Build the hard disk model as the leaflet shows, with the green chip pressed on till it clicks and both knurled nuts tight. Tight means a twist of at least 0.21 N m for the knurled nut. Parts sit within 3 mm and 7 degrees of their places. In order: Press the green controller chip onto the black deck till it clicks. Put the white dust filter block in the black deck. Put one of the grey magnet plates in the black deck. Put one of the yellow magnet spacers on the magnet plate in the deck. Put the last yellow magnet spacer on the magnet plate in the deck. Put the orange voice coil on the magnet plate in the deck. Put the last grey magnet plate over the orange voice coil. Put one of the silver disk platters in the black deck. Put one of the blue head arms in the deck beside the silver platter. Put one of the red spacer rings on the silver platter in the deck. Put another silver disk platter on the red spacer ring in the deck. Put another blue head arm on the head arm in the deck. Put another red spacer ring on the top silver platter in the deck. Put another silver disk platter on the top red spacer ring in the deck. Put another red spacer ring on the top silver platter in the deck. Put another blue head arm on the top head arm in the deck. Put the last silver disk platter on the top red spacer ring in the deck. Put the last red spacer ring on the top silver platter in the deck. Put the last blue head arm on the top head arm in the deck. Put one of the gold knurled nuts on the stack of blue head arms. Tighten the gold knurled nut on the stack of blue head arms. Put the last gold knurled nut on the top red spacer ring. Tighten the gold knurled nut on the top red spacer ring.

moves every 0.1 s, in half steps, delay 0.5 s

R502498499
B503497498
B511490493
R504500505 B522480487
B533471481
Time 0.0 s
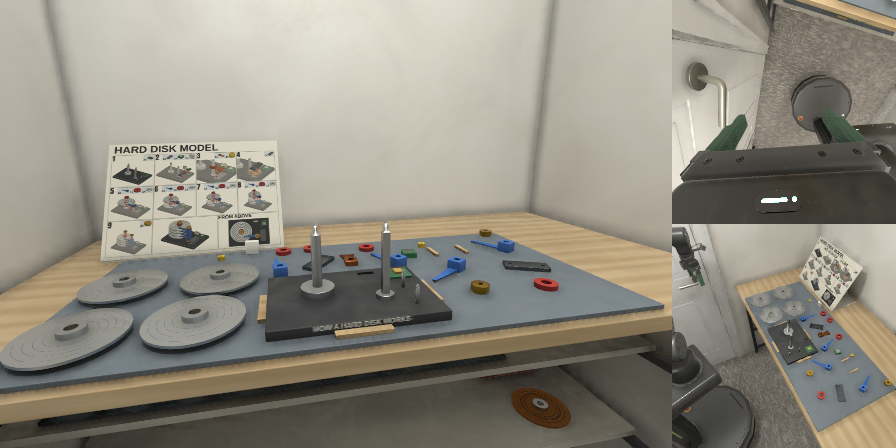C514 R413507271500600500588500548110e490404245

B540464477
B543460474
B543460473
B541463475
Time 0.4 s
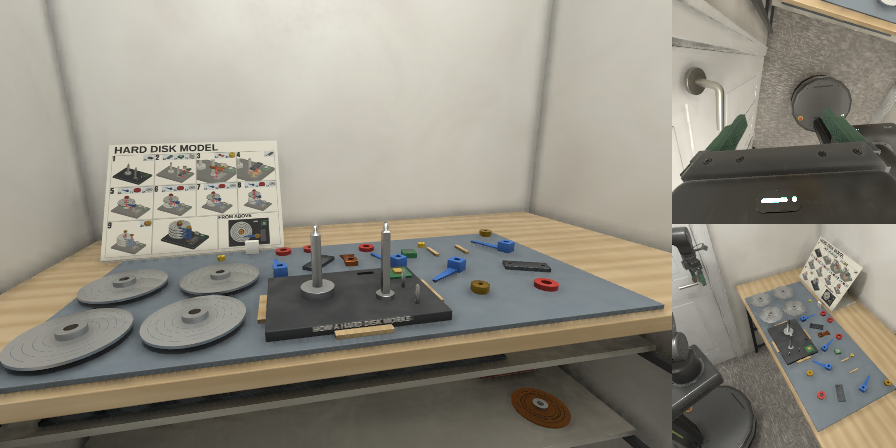C514 R416507279500600501589500546110e492404252

B536468478
B528475483
B517484489
B507493496
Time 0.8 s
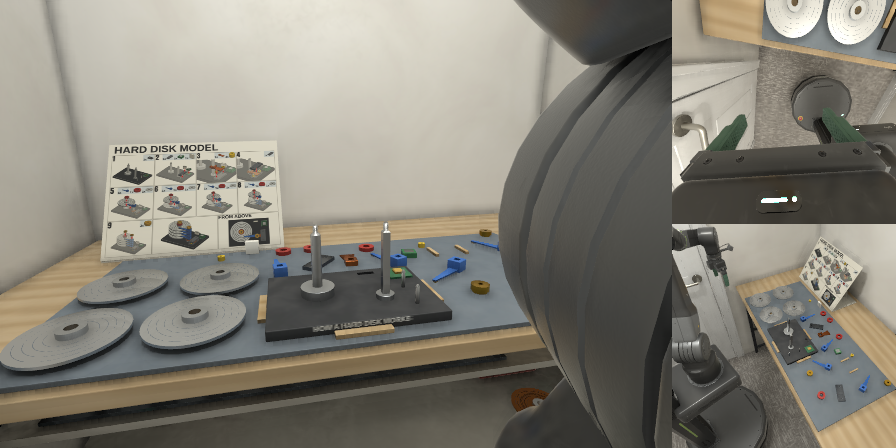C514 R426507312500600500592500539110e500404278

hold
hold
hold
hold
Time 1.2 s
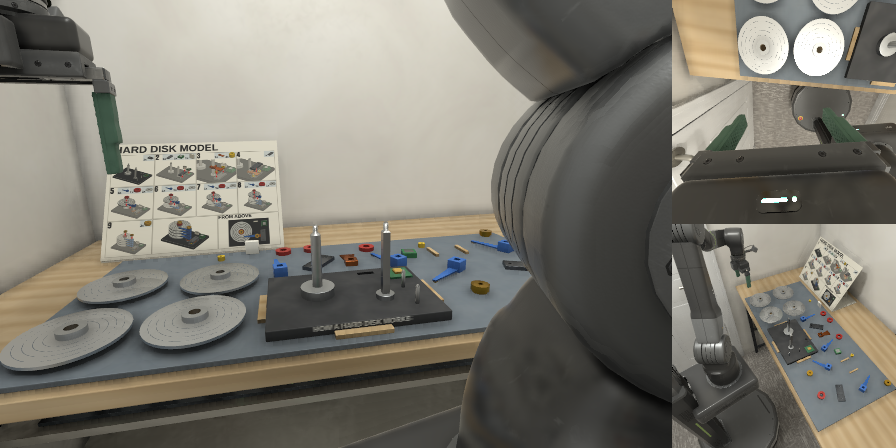C514 R435507334500600500594500534110e507404296

hold
hold
R518494514500500500460
R538492531500500500460
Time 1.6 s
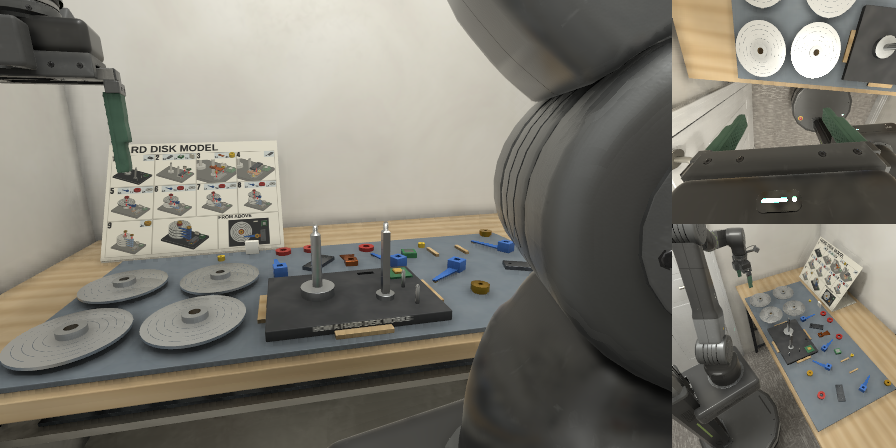C514 R435507333500600500594500534110e507404296

R562502551500502500460
R579520567500504500460
R590530577500506500460
R593534580500510500473
R593536580502512499500
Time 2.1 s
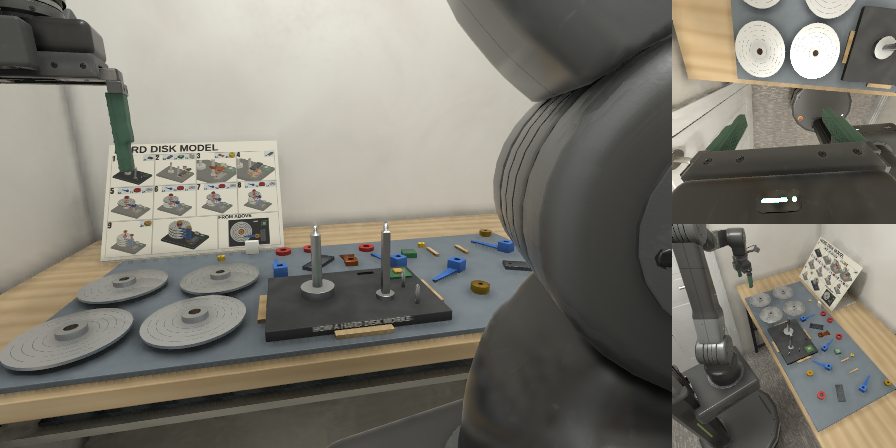C514 R437507336500600500594500535110e509403297

R592538578502512499500
R592540578502512499500
R593540580502512499500
R592542578500512500500
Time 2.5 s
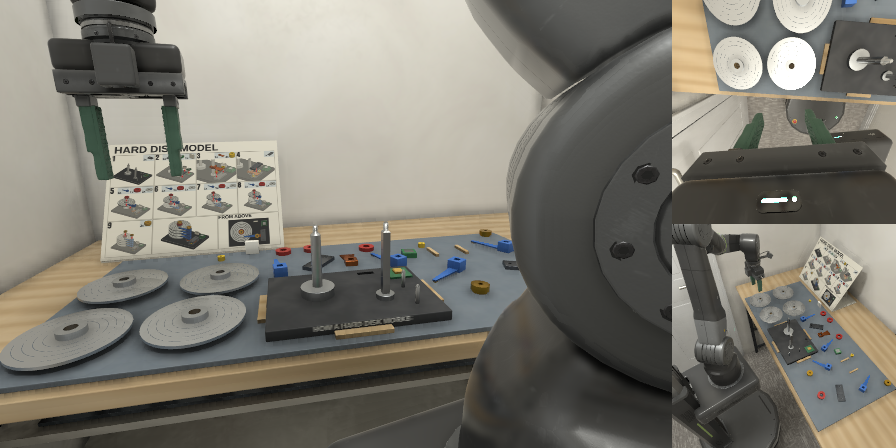C514 R454511351500600499595500531042e514402301

R590542579500512500500
R590542579501512498500
R590542579501512498500
R590544579502512499500
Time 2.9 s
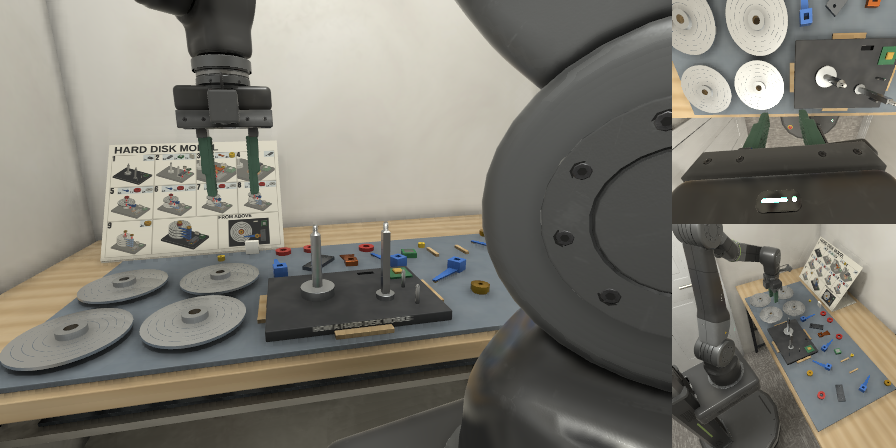C514 R473520368499600500597501522042e514404310

R590544579502512499500
R590546579501512498500
R590546579501510498500
R590548577502510499500
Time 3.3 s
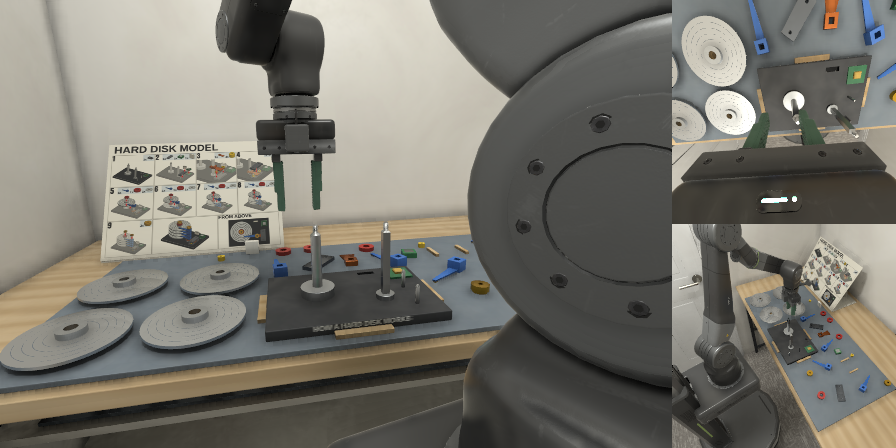C514 R492529385500600499599501514042e515408324

R590548577502510499500
R585546574502508499500
R577544568502506499500
R566540556
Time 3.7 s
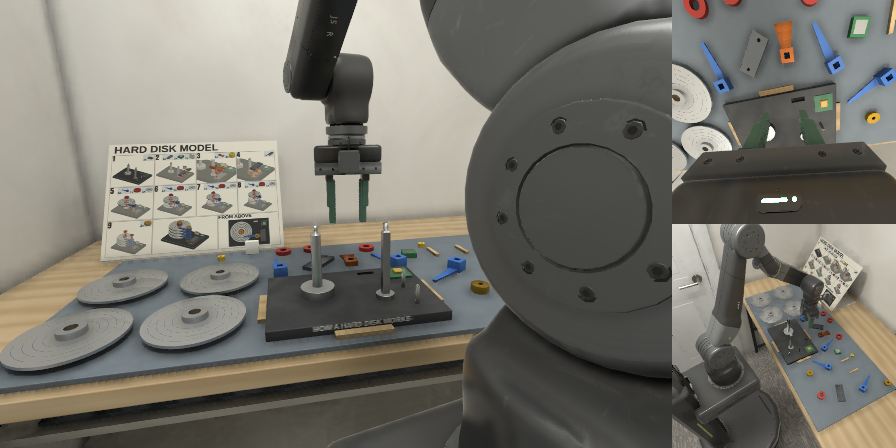C514 R511539403500600499600500505042e519415341

R554536545
R538528533
R522522521
R508512508
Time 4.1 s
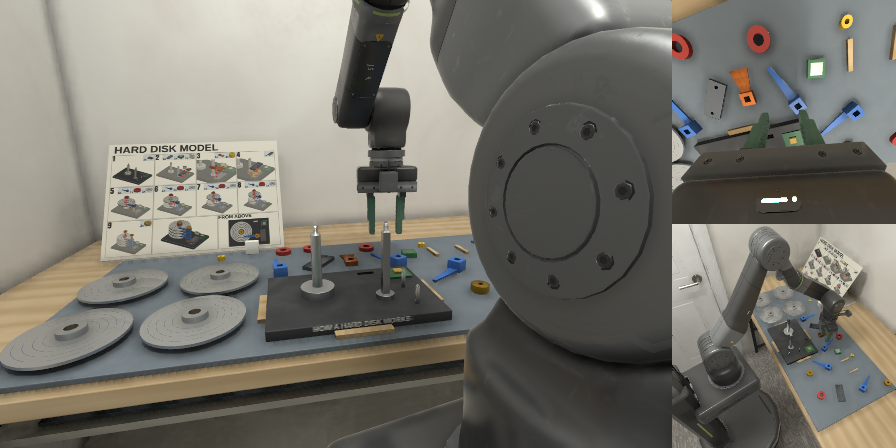C514 R530549419499600499600501498042e526425357

R502502501
hold
hold
hold
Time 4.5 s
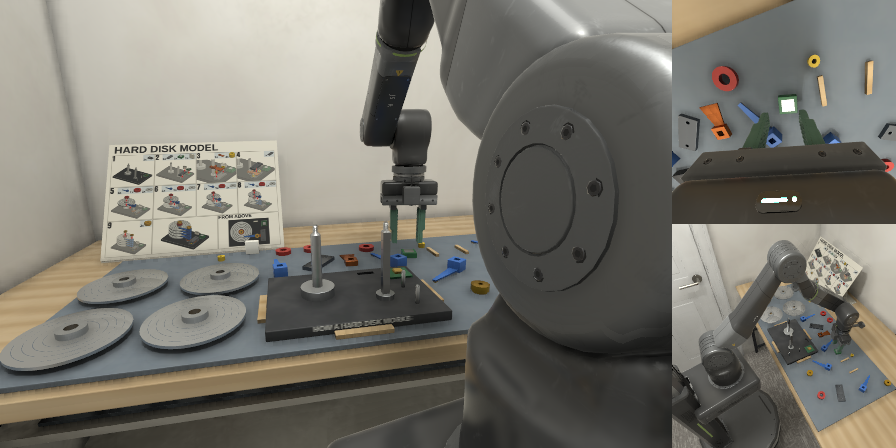C514 R540556428499600500600501498042e530432365

hold
R497498497
hold
R499498496
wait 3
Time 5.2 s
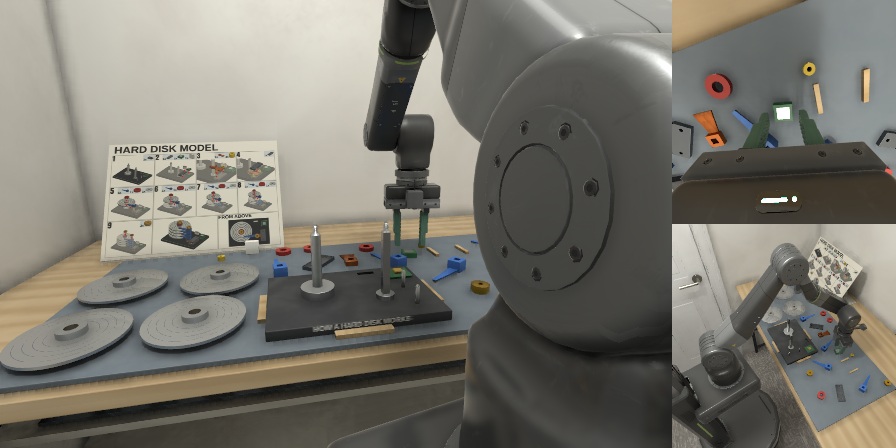C514 R541557429500600500600500498042e530432365

R498512499499500498500
R498524499499502498500
R499526498
R499518498
R499510498
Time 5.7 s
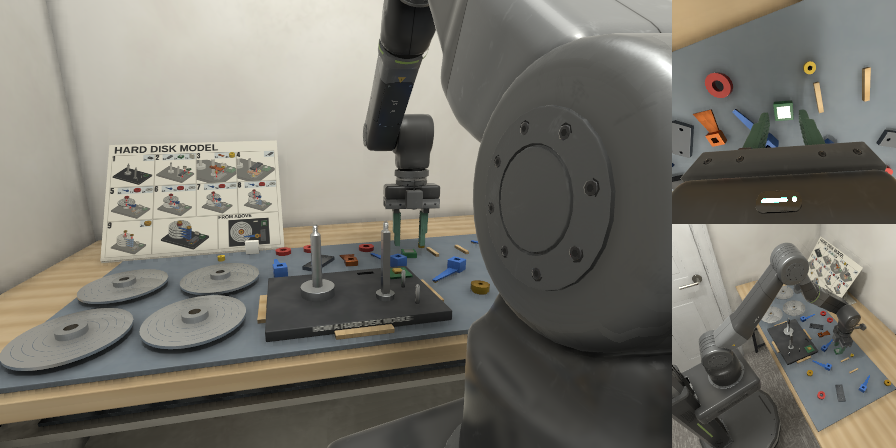C514 R541557429500600500600500498042e530432365

hold
hold
hold
R499498498500500500479
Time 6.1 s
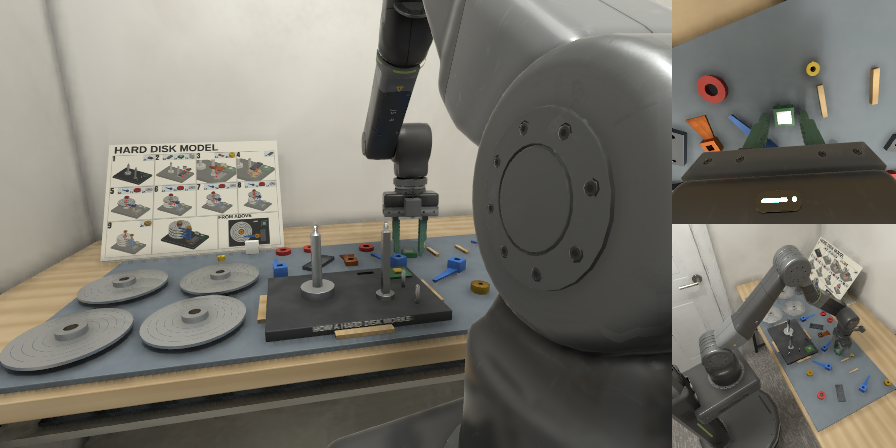C514 R540562429500600500600500497042e530435368

hold
hold
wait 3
R498484494
R497460488500498500500
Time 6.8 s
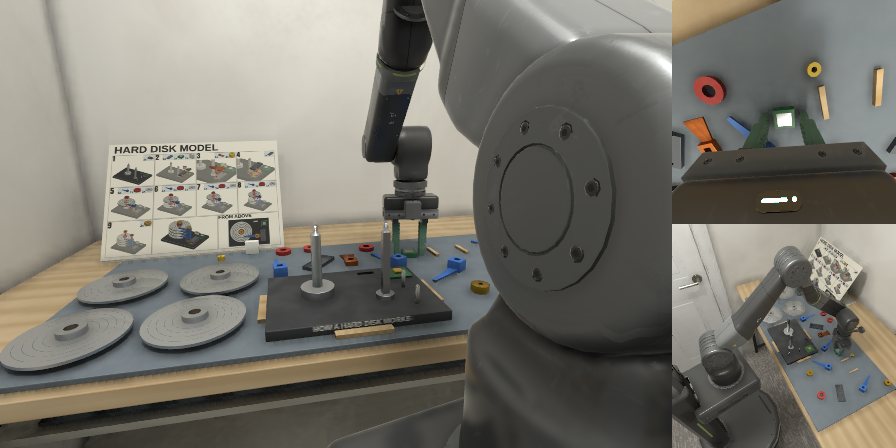C514 R540563429500600500600500497034e530435368

R488444464500492500500
R474442428500486500500
R464456402500480500500
R461476390500478500500
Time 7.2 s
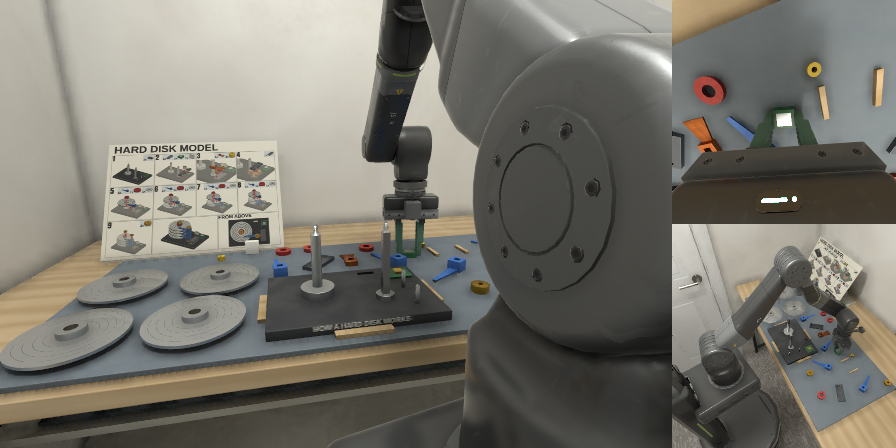C514 R540562429500600499600500497029e530434367

R463496398498482501500
R470508413498486501500
R478516436498490501500
R486520458
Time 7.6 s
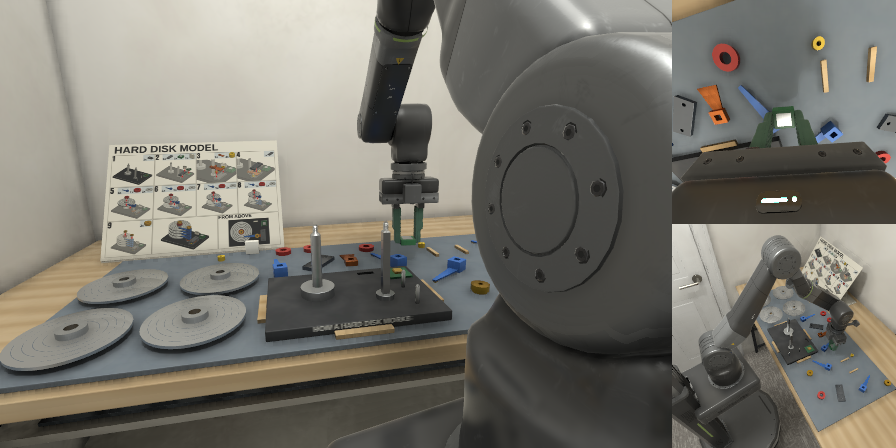C514 R536551415500600500600500507029e528423355

R492518477
hold
hold
hold
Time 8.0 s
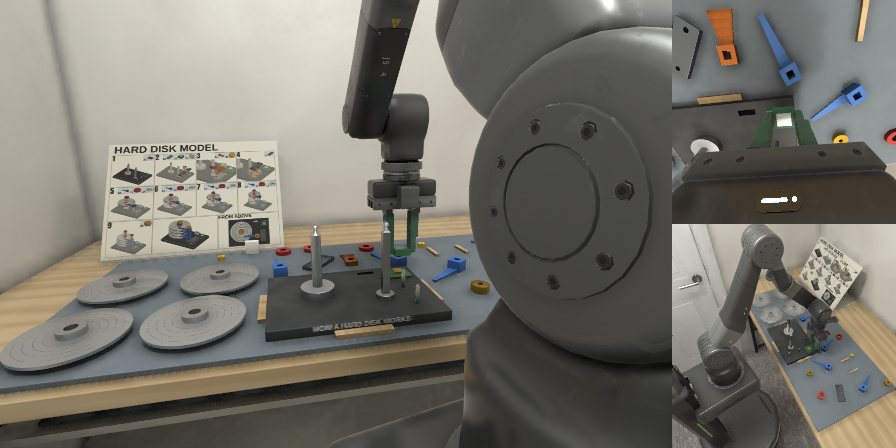C514 R529552397500600500598500518029e524417346

hold
hold
R501500498
hold
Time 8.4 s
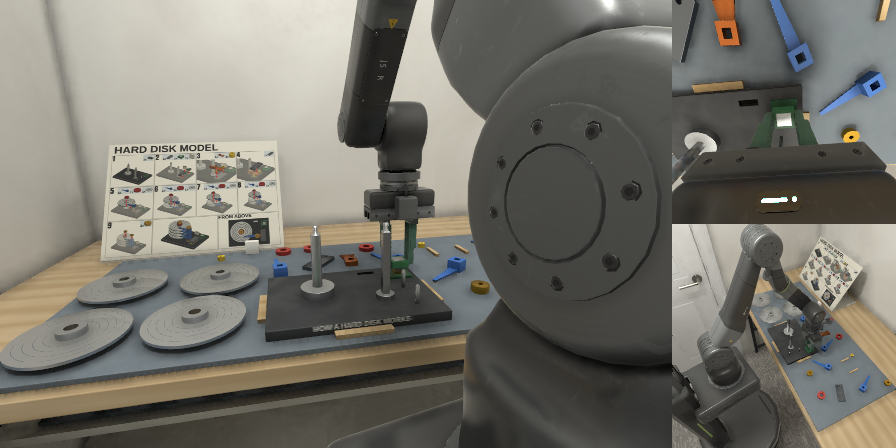C514 R528555394500600499598500518029e523417346

R501498498
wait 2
R500506500502500501500
R500512500
R499514498
R499510498
R499508498
R501508498
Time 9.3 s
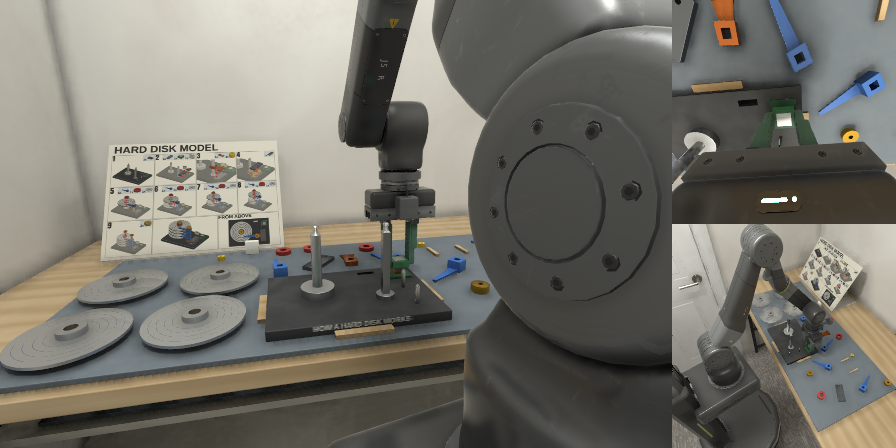C514 R528555394500600500598500518029e523417346

R499510498
R500510500
R500512500
hold
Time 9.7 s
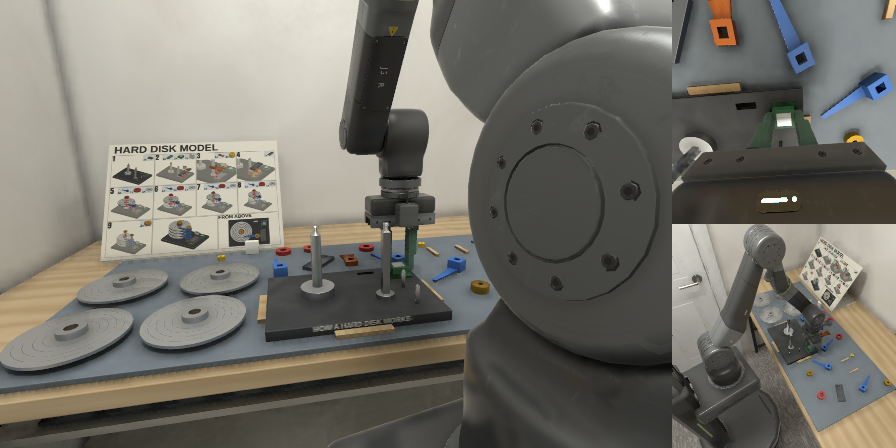C514 R528558394500600500598500518030e523419348

R500508500
R499504498
hold
R499502498
hold
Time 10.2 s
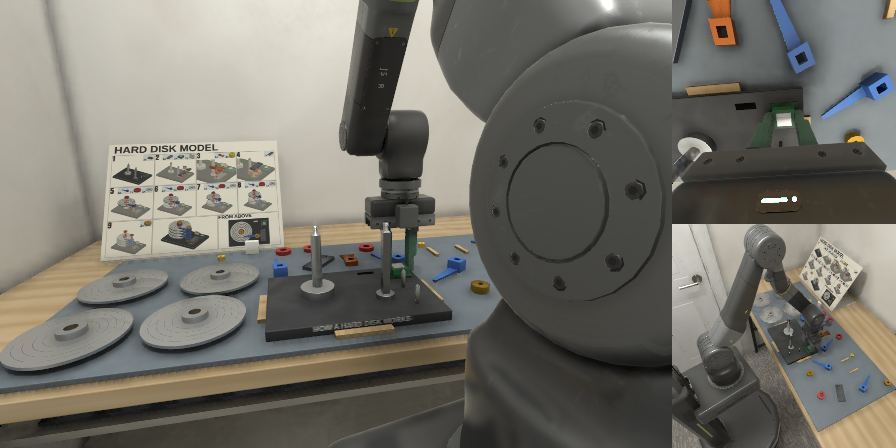C514 R528558394500600500598500518030e523419349

hold
R499498498
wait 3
R499500498500500500514
R499500498500500500512
hold
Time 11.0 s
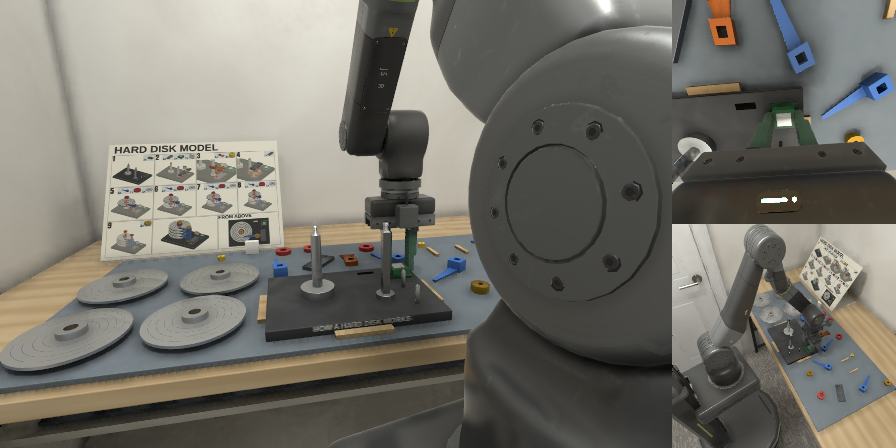C514 R528558394500600500598500518029e523419348

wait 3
R498490501
R489474505
R469462517
R439460536500502500500
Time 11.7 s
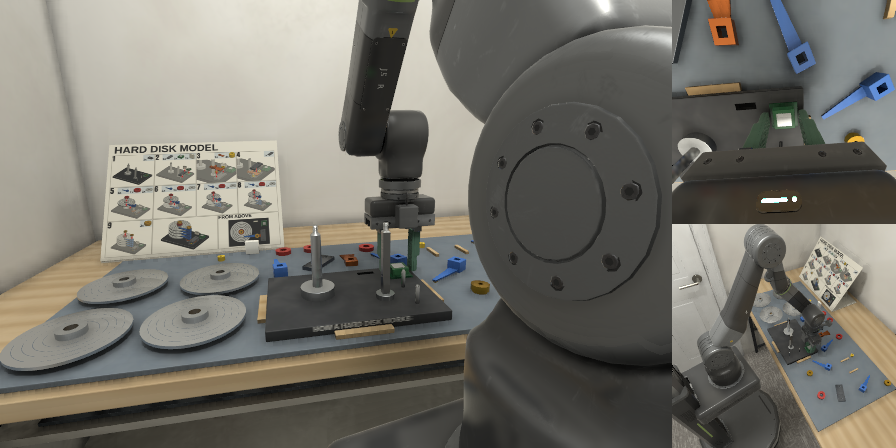C514 R528558394500600500598500518041e523419349

R414466551
R402476556500502500500
R398484559
R397490562500504500500
R396496560
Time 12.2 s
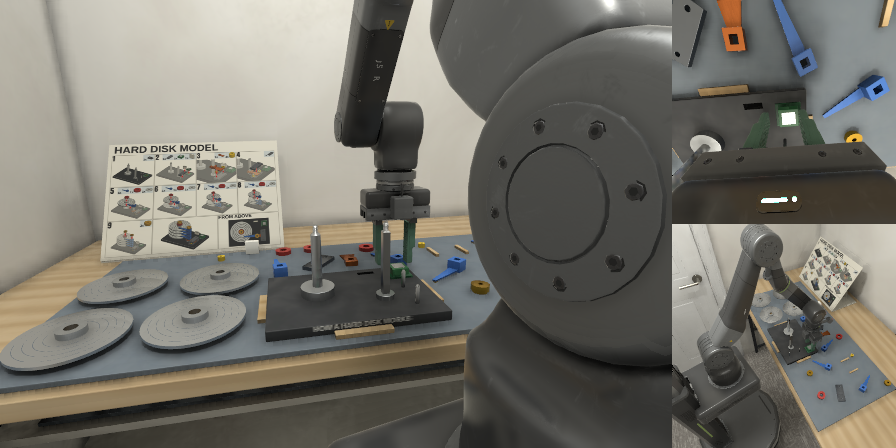C514 R524552397500600500598500518041e520417345

R396498560
R396500560501502502500
R397504562501504502500
R399506561
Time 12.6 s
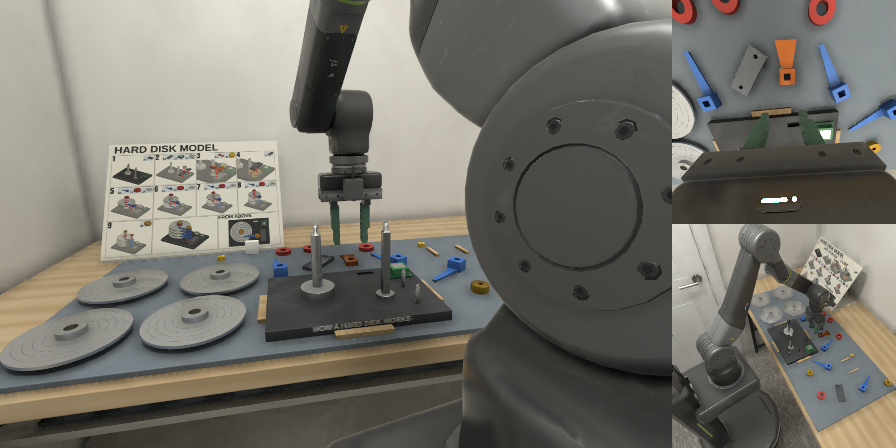C514 R502548410500600500599500516041e510422348

R406508557502502499500
R414512551
R428514541501502502500
R446514532
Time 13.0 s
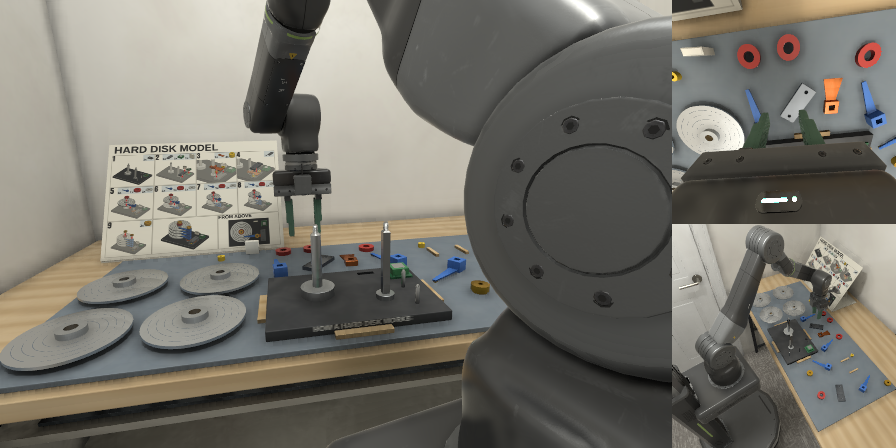C514 R479548423500600499599500514041e498432355

R465514522
R478512512
R491506505
hold
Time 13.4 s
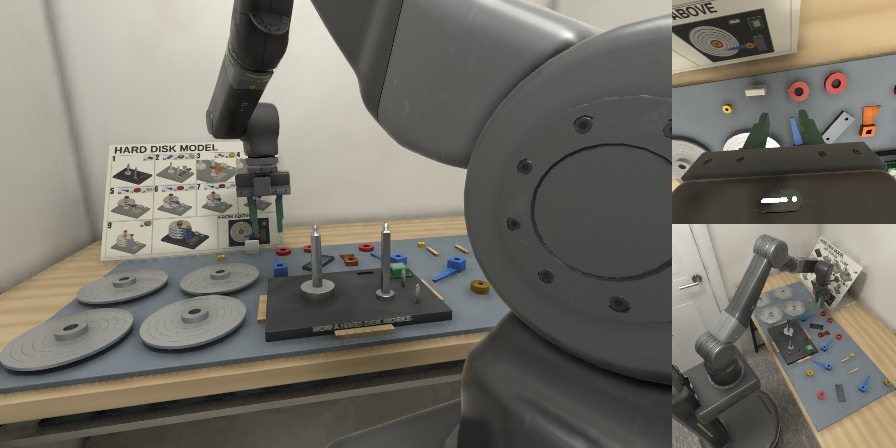C514 R459550435501600500599499512041e487446361

hold
hold
hold
R504498499
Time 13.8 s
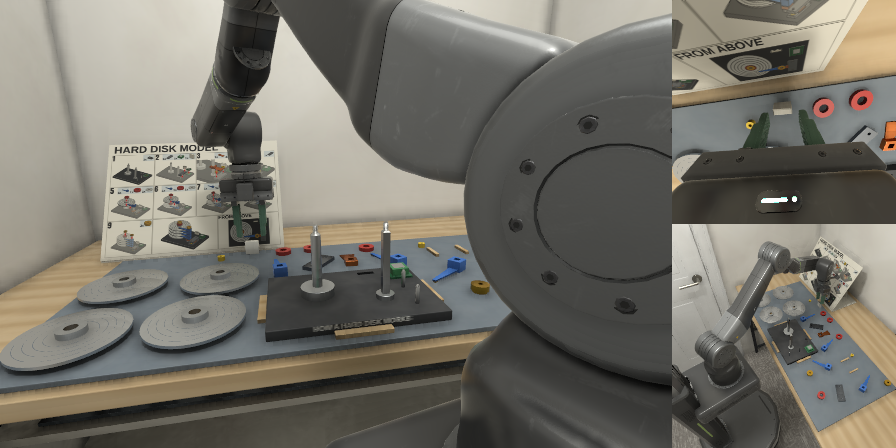C514 R451553439500600500599500512041e484451364

hold
hold
R502498499
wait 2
R501512498
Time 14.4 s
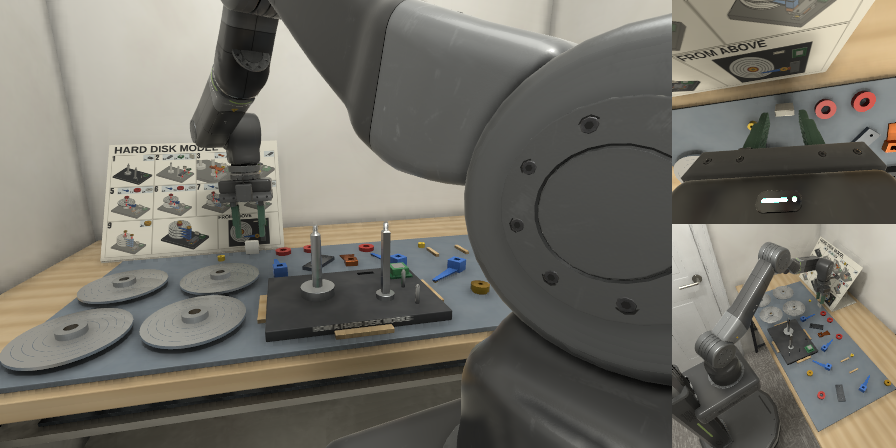C514 R451553439500600500599500512041e484451364

R501526498
R501530498
R502522499
hold
R501502498
R501498498
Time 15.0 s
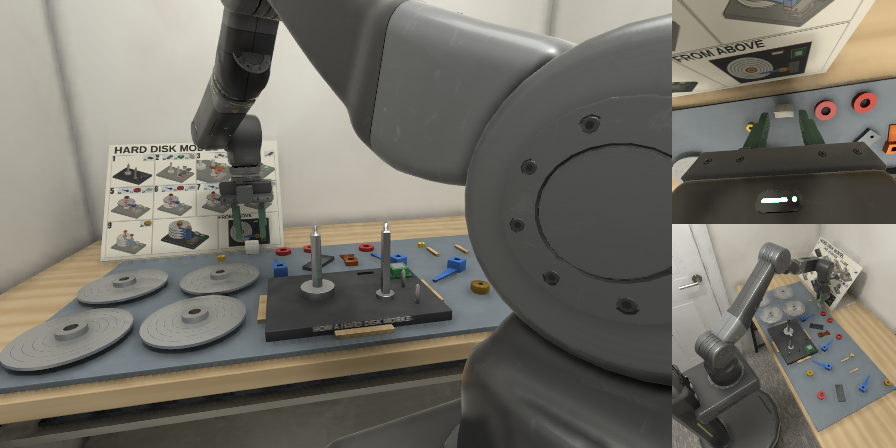C514 R452556439500600500599500512041e484453364

hold
R502498499502500499479
hold
hold
